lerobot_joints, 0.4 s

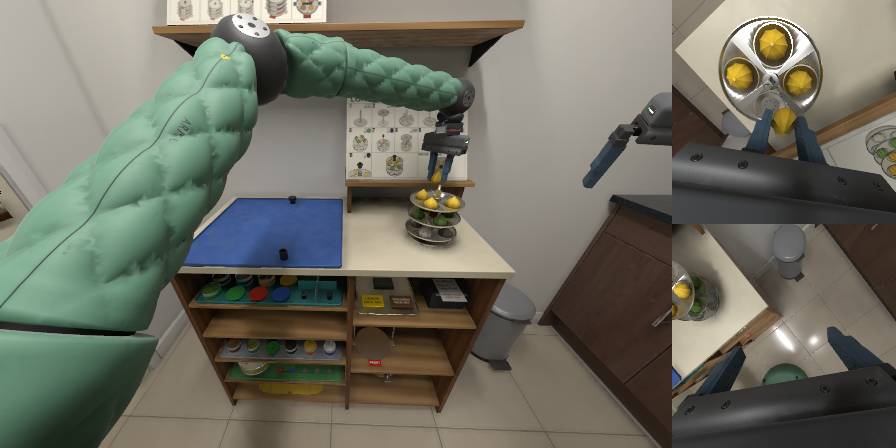R joints 139 69 -104 126 -76 99 -110, 571 -362 281, 33 -9 -94, -26 -97 0, 110. L joints 124 5 -119 69 130 -82 18, 864 -127 186, 0 0 -100, 56 83 0, 31. Torso joints 453. Base. Camera 149 16 398, 85 21 -49, 23 -97 -1
{"right_j1.pos": 139.0, "right_j2.pos": 68.9, "right_j3.pos": -103.6, "right_j4.pos": 126.3, "right_j5.pos": -76.3, "right_j6.pos": 99.5, "right_j7.pos": -109.5, "right_grip.pos": 100, "left_j1.pos": 123.7, "left_j2.pos": 4.9, "left_j3.pos": -118.7, "left_j4.pos": 69.3, "left_j5.pos": 130.4, "left_j6.pos": -81.8, "left_j7.pos": 18.4, "left_grip.pos": 28, "t1.pos": 453.4, "forward.pos": 0.0, "left.pos": 0.0, "turn_left.pos": 0.0}

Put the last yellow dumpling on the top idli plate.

{"right_j1.pos": 139.0, "right_j2.pos": 68.8, "right_j3.pos": -103.5, "right_j4.pos": 126.3, "right_j5.pos": -76.2, "right_j6.pos": 99.5, "right_j7.pos": -109.4, "right_grip.pos": 100, "left_j1.pos": 122.0, "left_j2.pos": 3.4, "left_j3.pos": -119.6, "left_j4.pos": 70.9, "left_j5.pos": 129.7, "left_j6.pos": -78.2, "left_j7.pos": 22.0, "left_grip.pos": 27, "t1.pos": 453.2, "forward.pos": 0.0, "left.pos": -0.1, "turn_left.pos": 0.0}
